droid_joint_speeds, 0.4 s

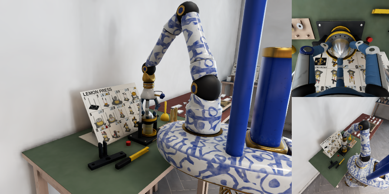R joints 50 24 24 126 -18 34 -58, 370 -176 137, -2 0 -100, 71 71 -1, 52, tips 0 -33 146, 30 18 146, -29 16 147. Torso joints 586. Base. Camera -20 778 493, 38 -89 -24, -92 -40 2

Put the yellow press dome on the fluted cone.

[0.03, -0.07, 0.04, -0.01, 0.06, 0.07, -0.05, 0.58, 0.000, -0.007, 0.000, 0.003, 0.001, 0.000, -0.006, 0.004, 0.000, 0.000, 0.000, 0.000, 0.000]
